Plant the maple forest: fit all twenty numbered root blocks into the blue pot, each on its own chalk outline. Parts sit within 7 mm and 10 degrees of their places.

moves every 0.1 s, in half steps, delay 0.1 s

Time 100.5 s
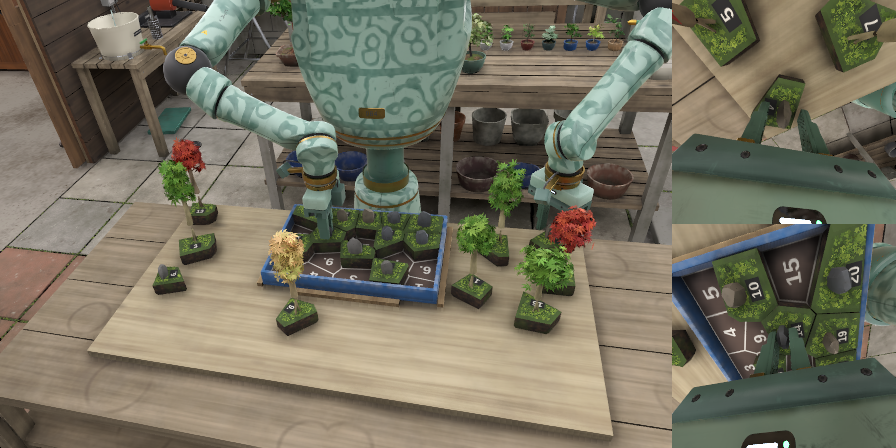C538 R475684471499600500524500597015e416598497 L593687464499600500442500581040e636582494

hold
hold
hold
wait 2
R500482500 L498484501
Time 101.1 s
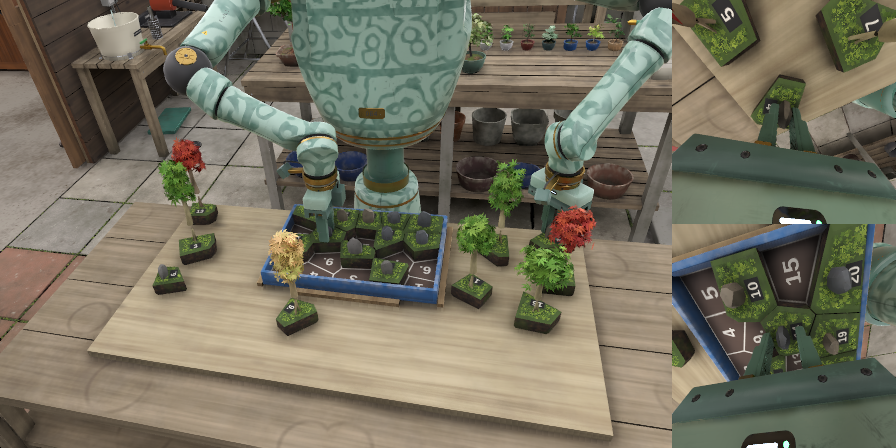C538 R475684471499600500524500597032e417598497 L593687464499600500442499581016e636582494

R498466501 L500464500
R491452499501504504500 L500438500500492500500
R480448498504510511500 L498418501500482500500
R454448491505520521500 L496400499500466500500
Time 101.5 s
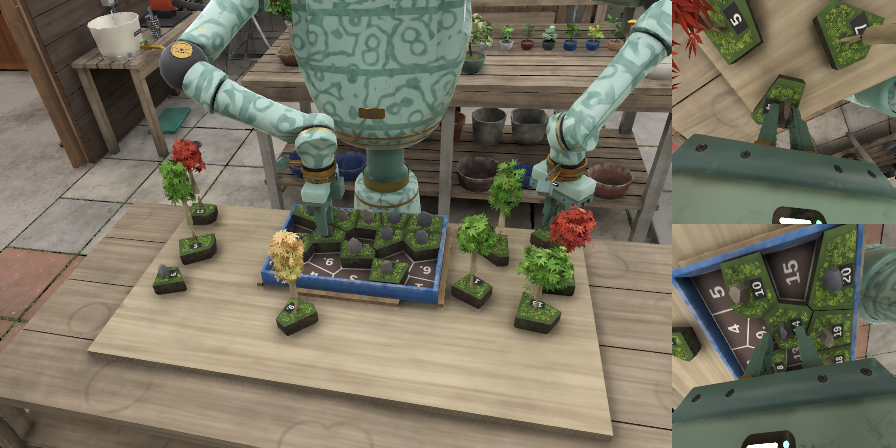C538 R475678471498600501525500597032e415594496 L593680464499600500440499580016e638579497

R430454487509528531500 L495394498500454500500
R402466481513534536500 L490390497499448498500
R387480480518538540500 L486388496501446497500
R381494480521542541500 L480388497502444499500
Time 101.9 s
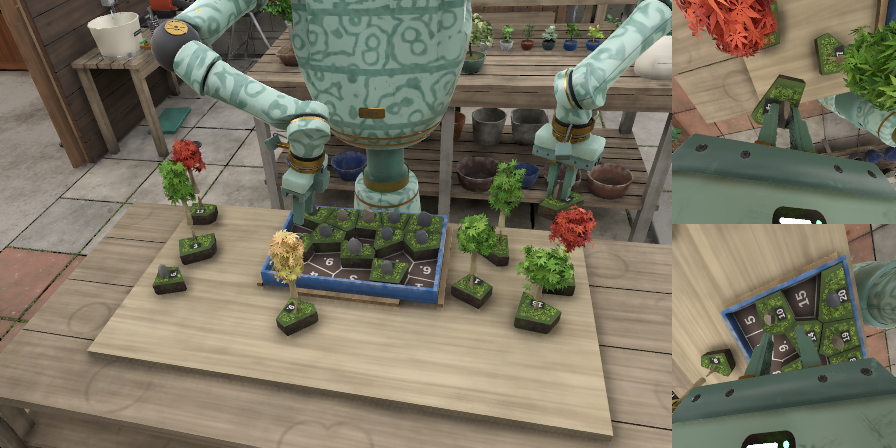C538 R461669468480598508542501591032e415584494 L592658463499600499420500559016e643575506

R381504482523542541500 L475390494500444500500
R382508489526542538500 L465394491500446500500
R382510495529540534500 L454402489500446500500
R381506506531540534500e527546497 L440418485500450500500
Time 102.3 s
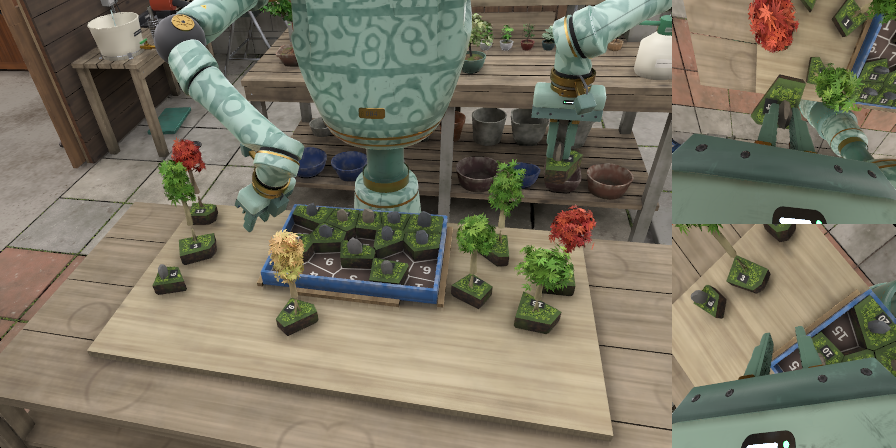C538 R437669465460585533567502575032e419582492 L587636462499600499403500524016e643572507

R387500516532538531500e523562505 L431438484500454500500
R399494525531536527500e524564508 L419466482500456500500
R414492528527530522500e530560506 L411488482500454500500
R438492524520520514500e525544506 L402504481500452500500
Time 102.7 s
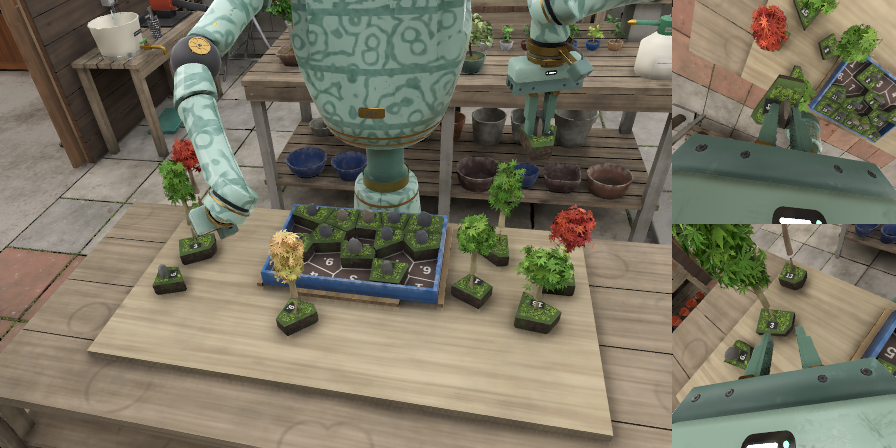C538 R414669467457566562584504554032e424593492 L573623459500600500401500490016e636568494

R462496518512512509500 L398514481500448500500
R480498509 L393522480498446501500e416504417
L392526483498446501500
L393530485498446501500
